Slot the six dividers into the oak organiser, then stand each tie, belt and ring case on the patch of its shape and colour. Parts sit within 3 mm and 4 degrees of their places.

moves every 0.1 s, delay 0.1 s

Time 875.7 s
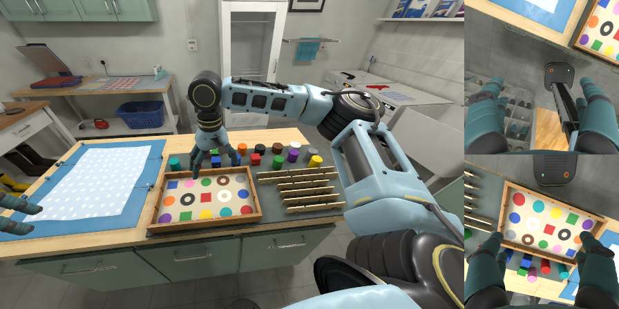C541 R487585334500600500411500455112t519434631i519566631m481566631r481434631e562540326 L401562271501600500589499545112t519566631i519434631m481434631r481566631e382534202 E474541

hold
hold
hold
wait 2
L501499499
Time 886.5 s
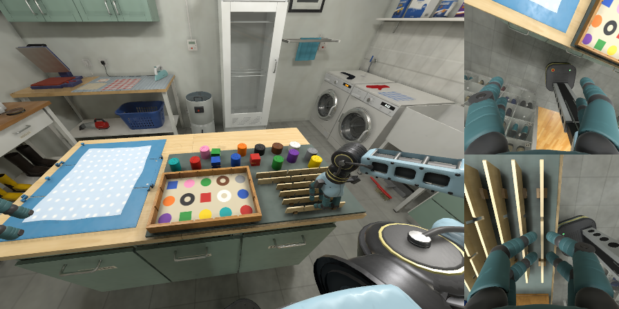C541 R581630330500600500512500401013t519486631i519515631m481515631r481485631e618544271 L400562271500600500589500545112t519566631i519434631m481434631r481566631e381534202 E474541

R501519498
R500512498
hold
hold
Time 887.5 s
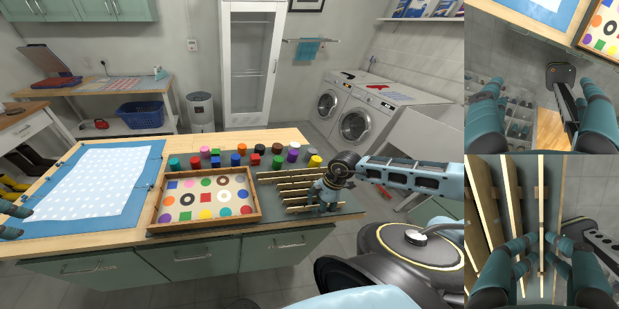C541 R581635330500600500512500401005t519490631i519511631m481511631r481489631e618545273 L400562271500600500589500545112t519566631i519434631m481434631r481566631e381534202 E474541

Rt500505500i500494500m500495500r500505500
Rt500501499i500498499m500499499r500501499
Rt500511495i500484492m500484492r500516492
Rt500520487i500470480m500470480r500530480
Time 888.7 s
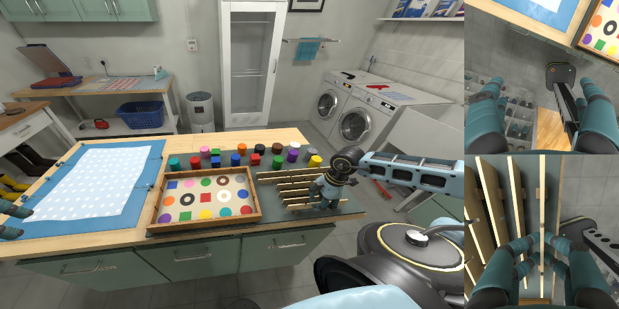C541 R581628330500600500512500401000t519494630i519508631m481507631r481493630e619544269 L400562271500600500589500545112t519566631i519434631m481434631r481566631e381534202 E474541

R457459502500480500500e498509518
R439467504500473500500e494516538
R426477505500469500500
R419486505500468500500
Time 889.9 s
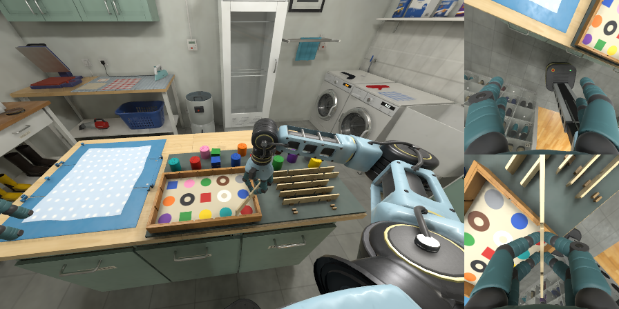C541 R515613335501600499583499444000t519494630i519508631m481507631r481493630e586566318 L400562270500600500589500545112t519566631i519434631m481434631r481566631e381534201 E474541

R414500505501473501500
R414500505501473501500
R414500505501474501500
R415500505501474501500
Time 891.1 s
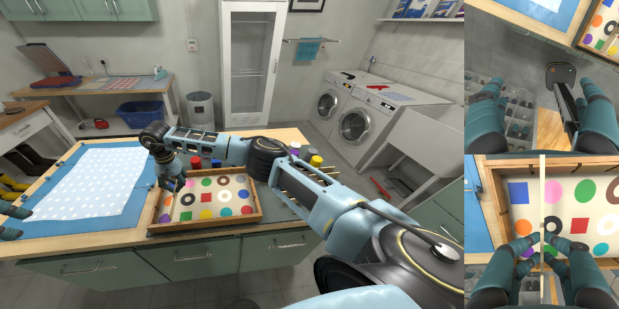C541 R446620339501600499599499511000t519494630i519508631m481507631r481493630e519567319 L400562270500600500589500545112t519566631i519434631m481434631r481566631e382534201 E474541

hold
hold
hold
hold
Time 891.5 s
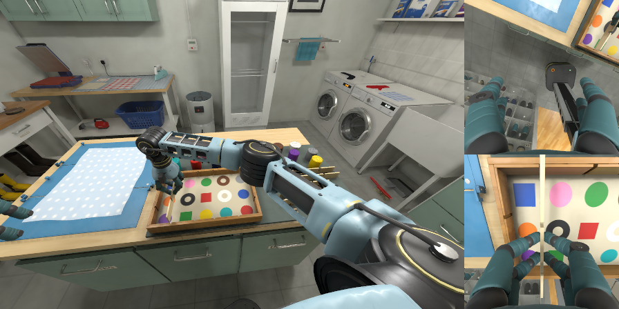C541 R444622340501600500599499512000t519494630i519508631m481507631r481493630e518568318 L400562270500600500589500545112t519566631i519434631m481434631r481566631e382534201 E474541

hold
hold
R502500500
R503500500
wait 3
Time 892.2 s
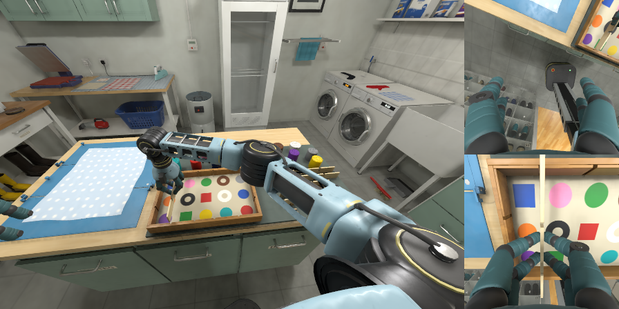C541 R445623340500600500599500512000t519494630i519508631m481507631r481493630e519568318 L400562270500600500589500545112t519566631i519434631m481434631r481566631e382534201 E474541

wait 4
R501500500499500500500t500523486i500463470
R500502499498499498500
R500504499497499497500
R500506499497499498500
R500506500497500499500
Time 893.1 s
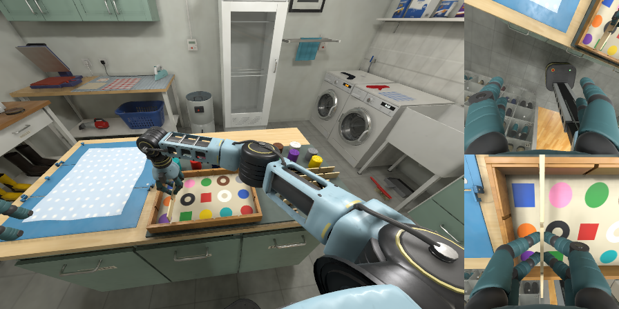C541 R444623340502600498599498513000t519493630i519508631m481507631r481493630e516568317 L400562270500600500589500545112t519566631i519434631m481434631r481566631e382534201 E474541

R501505501
R501504501500500500500
R502503501502500500500
R502503500503500500500
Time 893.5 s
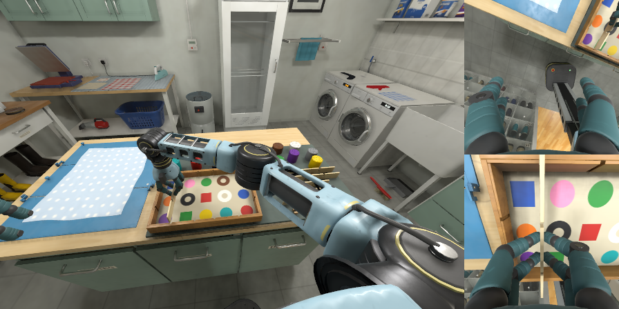C541 R444625340503600496599497513000t519493630i519508631m481507631r481493630e515568316 L400562270500600500589500545112t519566631i519434631m481434631r481566631e382534201 E474541

R502504499503500501500
R502504499
hold
R502502499501500500500
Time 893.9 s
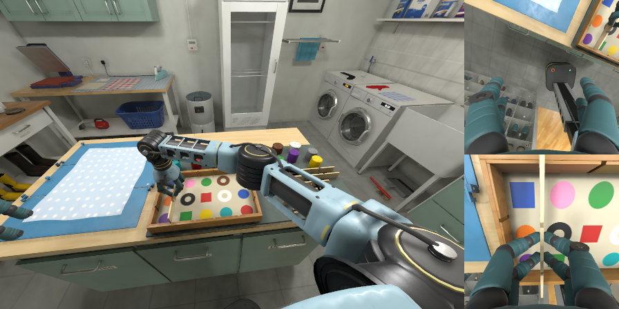C541 R444627340503600499599498513000t519493630i519508631m481507631r481493630e516569317 L400562270500600500589500545112t519566631i519434631m481434631r481566631e382534201 E474541

hold
hold
hold
R501506500
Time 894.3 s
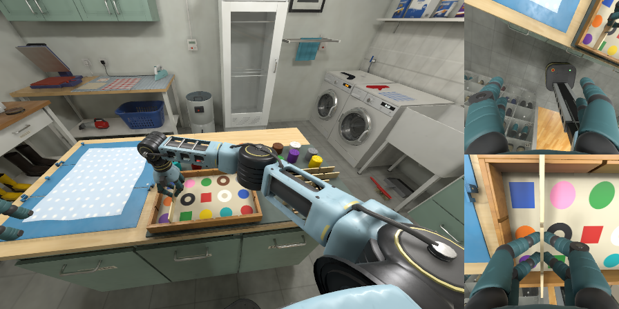C541 R444627340503600500599497513000t519493630i519508631m481507631r481493630e516569317 L400562270500600500589500545112t519566631i519434631m481434631r481566631e382534201 E474541

R501512499
R501516499
R502517499
R502514499
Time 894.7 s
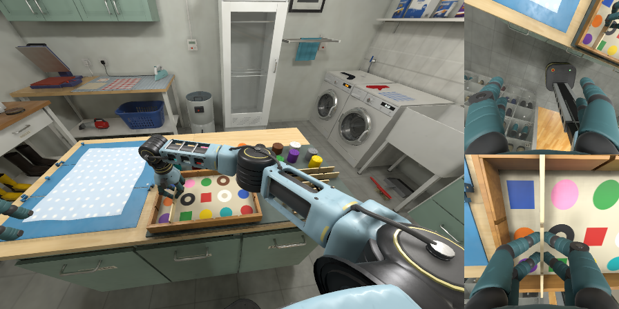C541 R444631340503600500599497513000t519493630i519508631m481507631r481493630e515571316 L400562270500600500589500545112t519566631i519434631m481434631r481566631e382534201 E474541

R502511499
hold
hold
hold
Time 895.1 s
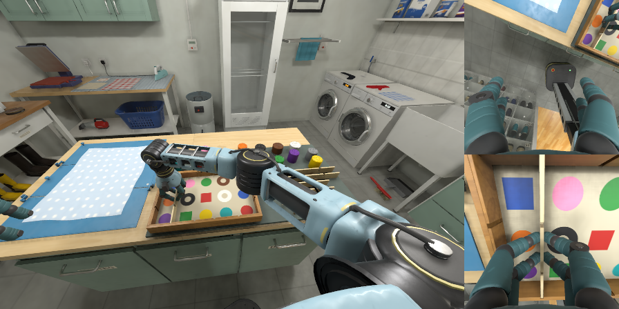C541 R444634340503600500599497513000t519493630i519508631m481507631r481493630e515572315 L400562270500600500589500545112t519566631i519434631m481434631r481566631e382534201 E474541

hold
Rt500512494i500478488m500479488r500520489
Rt500500501i500501500m500499500r500501500
R501499500t500498500i500502500m500502500r500498500
Rt500496500i500504500m500504500r500496500
Rt500494499i500505499m500505499r500494499
Rt500493500i500505500m500506500r500494500
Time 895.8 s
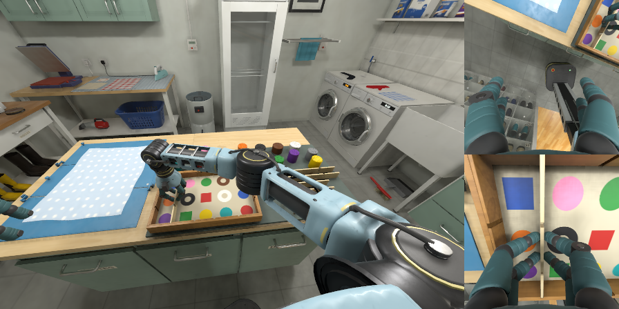C541 R444634340503600500599497513005t519490630i519511631m481511631r481490631e515572315 L400562270500600500589500545112t519566631i519434631m481434631r481566631e382534201 E474541

Rt500496500m500504500r500496500
R502499499i500502500
R502494499
R502486499
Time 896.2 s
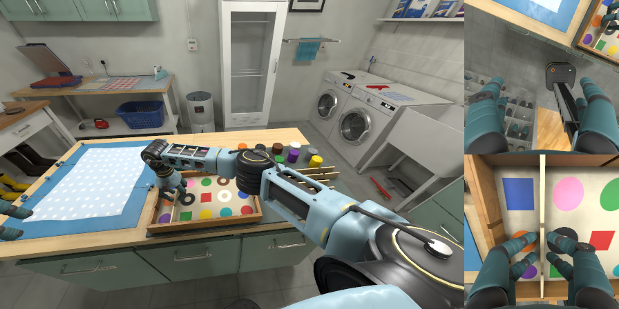C541 R444634340503600500599497513014t519485630i519515631m481515631r481485631e515572315 L400562270500600500589500545112t519566631i519434631m481434631r481566631e382534201 E474541

R507475500500503500500
R515465501500508500500
R530461503500514500500
R548463505500522501500
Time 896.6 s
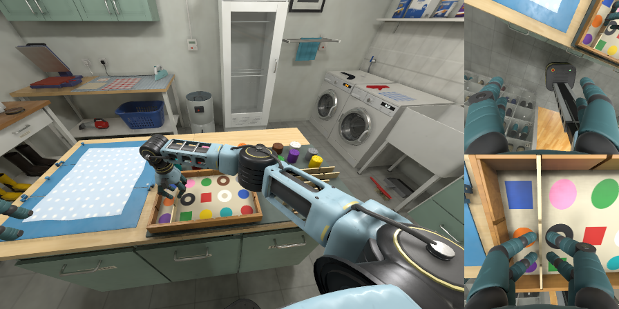C541 R446627340503600500600497509014t519485630i519515631m481515631r481485631e520569319 L400562270500600500589500545112t519566631i519434631m481434631r481566631e382534201 E474541

R565471507500527501500
R577479509500531501500
R584487510499532500500
R587493510499532500500
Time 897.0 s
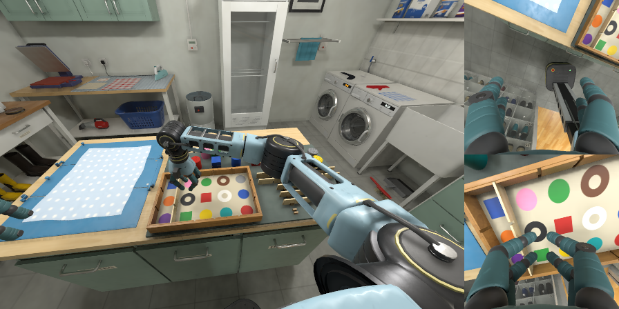C541 R468617343501600500597499476014t519485630i519515631m481515631r481485631e542568326 L400562270500600500589500545112t519566631i519434631m481434631r481566631e382534201 E474541

R588497509499531499500
R588499509499531499500
R588500509499530499500
R588500509499529499500
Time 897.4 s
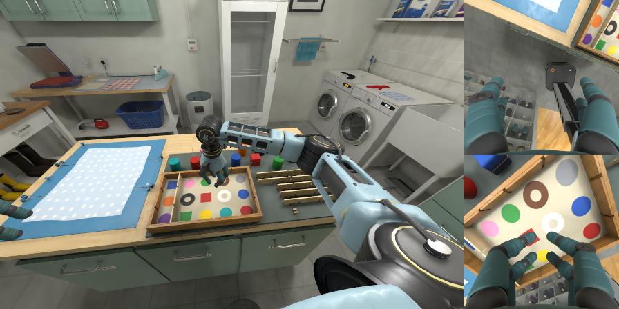C541 R491616346500600499586500450014t519485630i519515631m481515631r481485631e568569325 L400562270500600500589500545112t519566631i519434631m481434631r481566631e382534201 E474541

R588500510500529499500
R588500510500528499500
R588500510500528500500
R588500509500527499500
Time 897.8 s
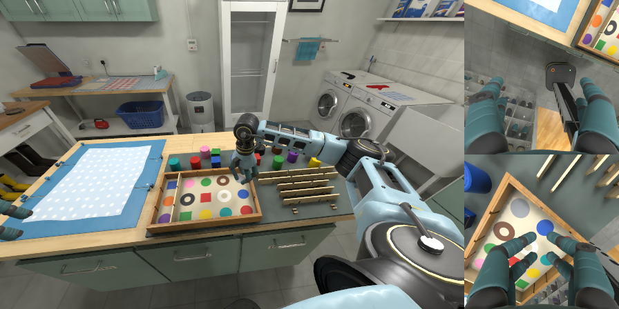C541 R517617350500600499567500426014t519485630i519515631m481515631r481485631e590566316 L400562270500600500589500545112t519566631i519434631m481434631r481566631e382534201 E474541

R587500509500527499500
R587500509500527499500
R586501509500526499500
R584501509501526499500
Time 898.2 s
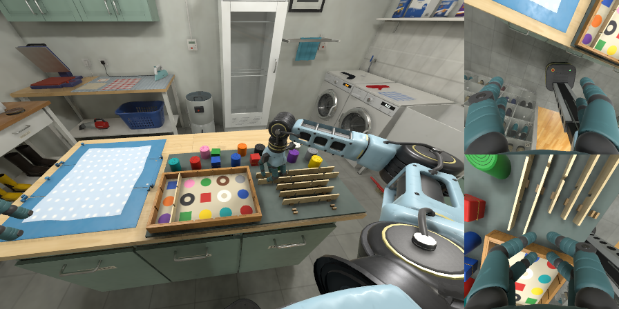C541 R544617353499600499543500410014t519485630i519515631m481515631r481485631e605560303 L400562270500600500589500545112t519566631i519434631m481434631r481566631e381534201 E474541

R579504508501524499500
R571506507501521499500
R559510506500516500500
R545514505500510500500
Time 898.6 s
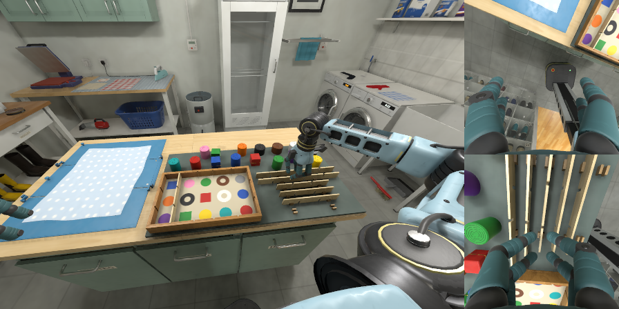C541 R568618356500600500519500402014t519485630i519515631m481515631r481485631e612554293 L400562271500600500589500545112t519566631i519434631m481434631r481566631e381534201 E474541

R530515503
hold
R507505499501501499500
hold
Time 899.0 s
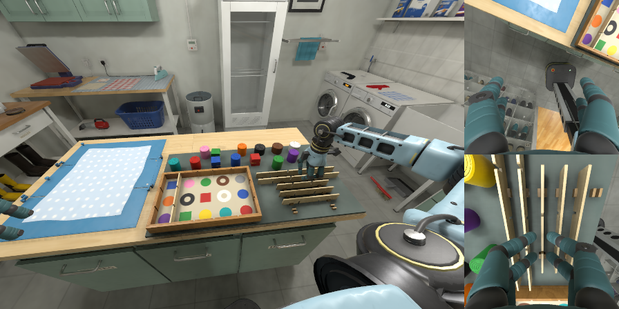C541 R578623358499600500512500401014t519485630i519515631m481515631r481485631e613553291 L400562271500600500589500545112t519566631i519434631m481434631r481566631e381534201 E474541

hold
hold
hold
hold
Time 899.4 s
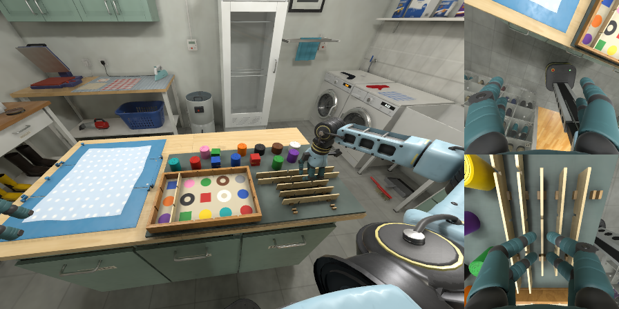C541 R578623358500600500512500401014t519485630i519515631m481515631r481485631e613553290 L400562271500600500589500545112t519566631i519434631m481434631r481566631e381534201 E474541

hold
R499499499
R498499499
R497499499
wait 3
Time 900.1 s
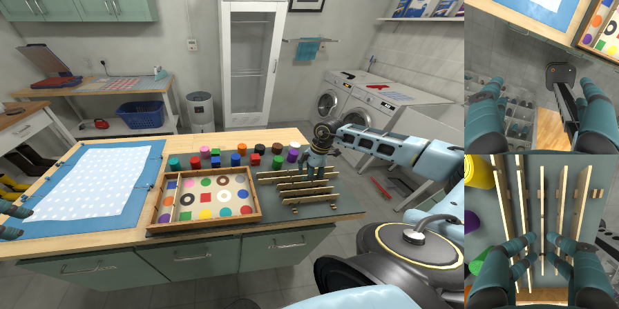C541 R578623358500600500512500401014t519485630i519515631m481515631r481485631e613553291 L400562271500600500589500545112t519566631i519434631m481434631r481566631e381534201 E474541

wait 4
R501506498
R502513497
R503520497
R502523498
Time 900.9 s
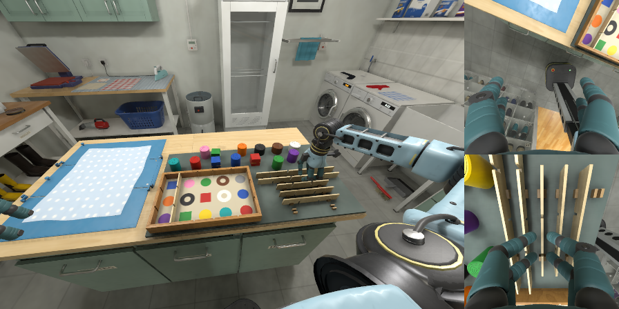C541 R578625357500600500512500401014t519485630i519515631m481515631r481485631e613553291 L400562271500600500589500545112t519566631i519434631m481434631r481566631e381534201 E474541

R501523498
R500521499
R500517499
R500514499
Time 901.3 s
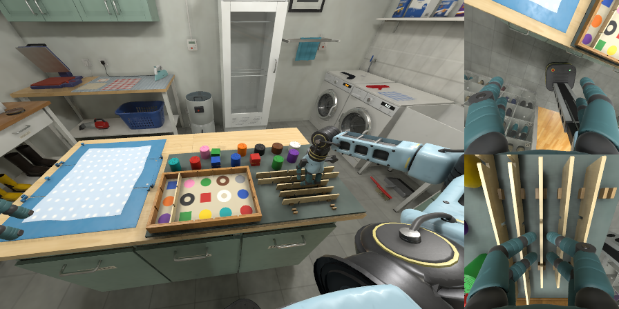C541 R578632357500600500512500401014t519485630i519515631m481515631r481485631e612555292 L400562271500600500589500545112t519566631i519434631m481434631r481566631e381534201 E474541

R500508499500500500500
hold
hold
hold
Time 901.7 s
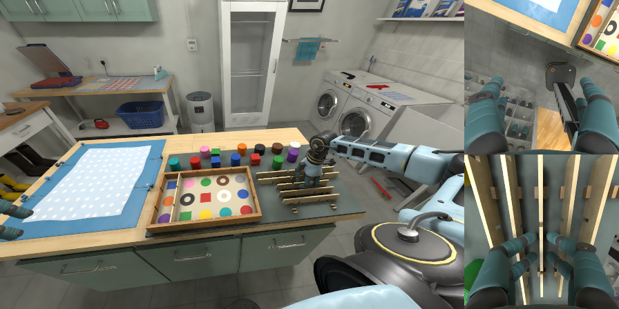C541 R578635357500600500512500401014t519485630i519515631m481515631r481485631e612555293 L400562271500600500589500545112t519566631i519434631m481434631r481566631e381534201 E474541

Rt500503500i500496500m500495500r500504500
hold
Rt500503500i500496500r500504500
Rt500503500i500496500m500495500r500504500
Rt500503500i500496500m500495500r500504500
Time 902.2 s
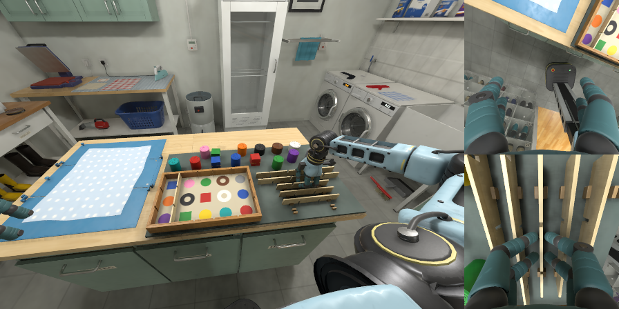C541 R578635357500600500512500401007t519488630i519512631m481511631r481489631e612555293 L400562271500600500589500545112t519566631i519434631m481434631r481566631e381534201 E474541

Rt500503500i500496500m500495500r500504500
Rt500504501i500496500m500500499r500499500
Rt500503499i500494498m500493497r500507497
Rt500513493i500479488m500477487r500523487
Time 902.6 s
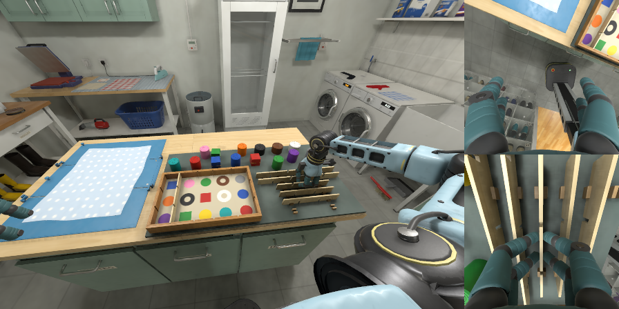C541 R578635357500600500512500401002t519491631i519509631m481509631r481490631e612555293 L400562271500600500589500545112t519566631i519434631m481434631r481566631e381534201 E474541

R500500499t500521486i500467476m500465476r500535476
R500499499t500524484i500464472m500463471r500537472
R500492499t500523485
R500483499
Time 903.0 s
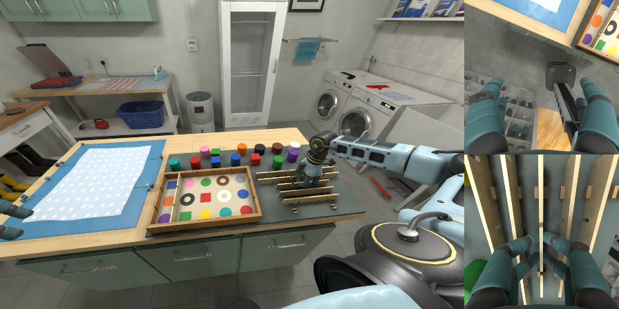C541 R578635357500600500512500401000t519493629i519507630m481507630r481492630e612555293 L400562271500600500589500545112t519566631i519434631m481434631r481566631e381534201 E474541

R499471499500499500500t500522486
R496462498500497500500
R486457496500491500500
R475456495500483500500
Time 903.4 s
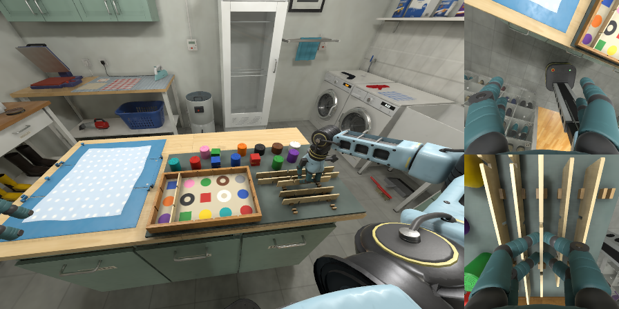C541 R578627357500600500514500401000t519493629i519507630m481507630r481492630e613553291 L400562271500600500589500545112t519566631i519434631m481434631r481566631e381534201 E474541

R460462494500475500500
R448471492500469500500
R439480492500466500500
R433487490499465500500
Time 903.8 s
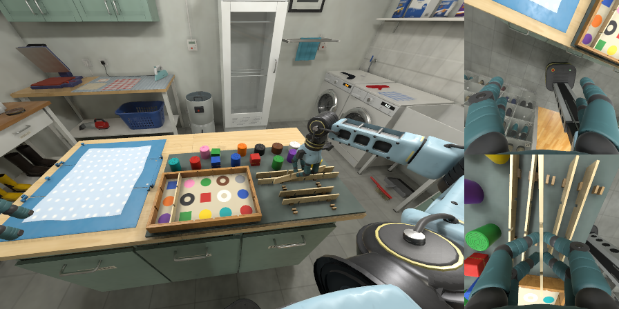C541 R566615356500600500539500408000t519493629i519507630m481507630r481492630e610555295 L400562271500600500589500545112t519566631i519434631m481434631r481566631e381534202 E474541

R430492490499465500500
R427496489500464500500e469518539
R425498489500464501500
R424499489500464501500
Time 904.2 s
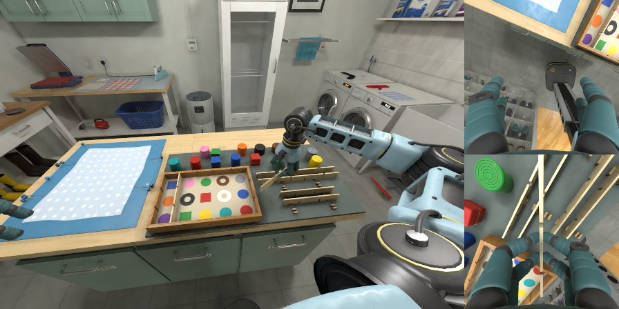C541 R544613353501600500570499429000t519493629i519507630m481507630r481492630e602561306 L400562270500600500589500545112t519566631i519434631m481434631r481566631e381534201 E474541

R422499488500465501500
R421499488500465500500
R419500488500465500500
R419501489501465501500
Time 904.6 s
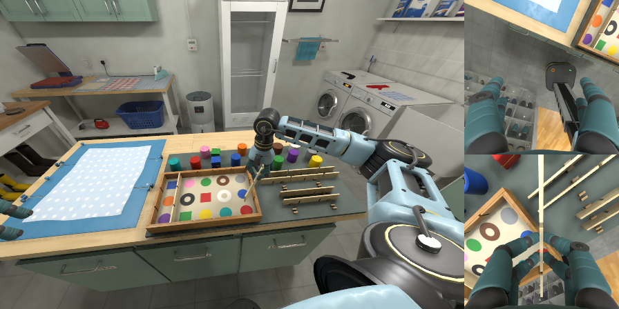C541 R520613349501600499592499461000t519493629i519507630m481507630r481492630e586566318 L400562270500600500589500545112t519566631i519434631m481434631r481566631e381534201 E474541

R421504488500467501500
R425507489501469501500
R434512489500473501500
R445517491501478501500
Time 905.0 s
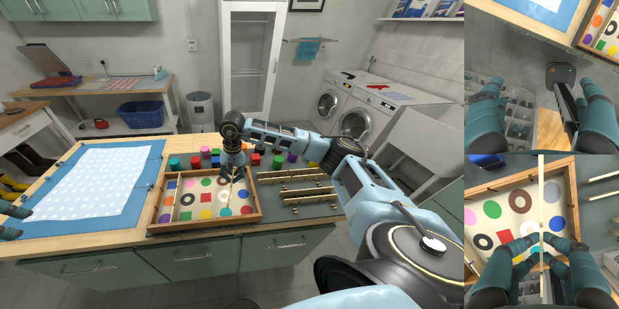C541 R495614346501600500600499495000t519493629i519507630m481507630r481492630e566570326 L400562270500600500589500545112t519566631i519434631m481434631r481566631e382534201 E474541

R461521494500485501500
R475522496
R488517498
hold
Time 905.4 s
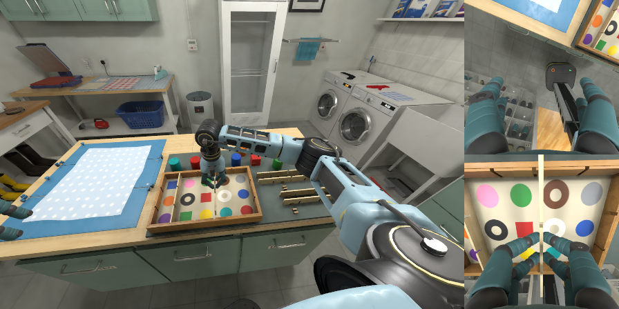C541 R483621344501600499599499512000t519493629i519507630m481507630r481492630e556572326 L400562270500600500589500545112t519566631i519434631m481434631r481566631e382534201 E474541

R500504499
hold
hold
hold
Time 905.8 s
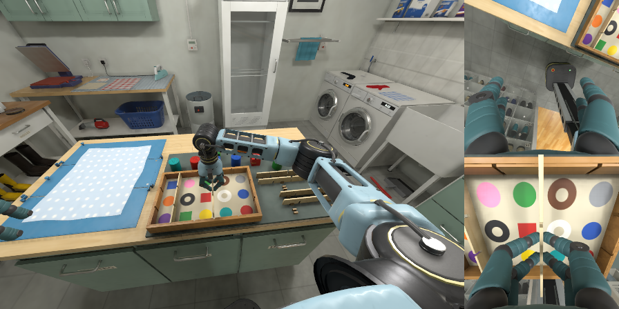C541 R482622344500600500599500512000t519493629i519507630m481507630r481492630e556573326 L400562270500600500589500545112t519566631i519434631m481434631r481566631e382534201 E474541

hold
hold
R502499500
R503499500
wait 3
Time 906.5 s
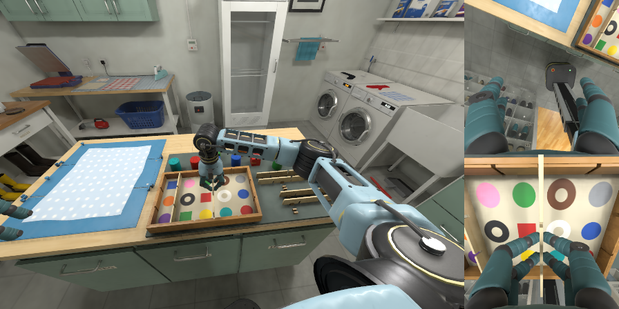C541 R482622344500600500599500512000t519493629i519507630m481507630r481492630e556573326 L400562270500600500589500545112t519566631i519434631m481434631r481566631e382534201 E474541

R501500499
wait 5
R500500499
R499503499499500499500
R499505499499500498500
R499506500498500498500
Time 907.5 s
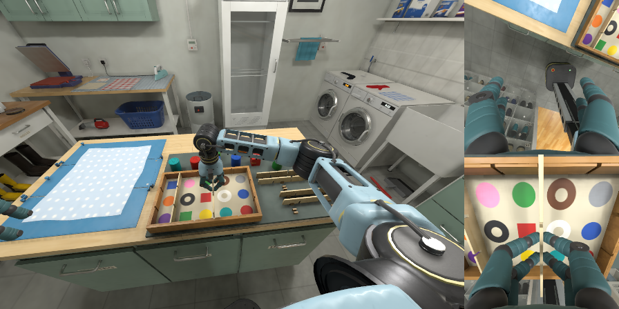C541 R482623344501600499599499512000t519493629i519507630m481507630r481492630e555573326 L400562270500600500589500545112t519566631i519434631m481434631r481566631e382534201 E474541

R500506500
R500505501
R500504501
R501503501501500501500
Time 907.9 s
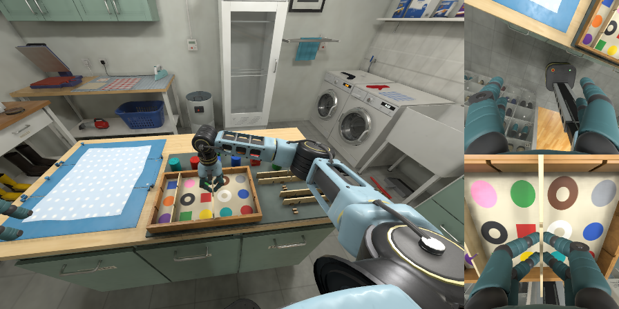C541 R481625344502600498599498512000t519493629i519507630m481507630r481492630e554573326 L400562270500600500589500545112t519566631i519434631m481434631r481566631e382534201 E474541

R501503500502500501500
R501504499503500501500
R501505498
R501504499502500500500
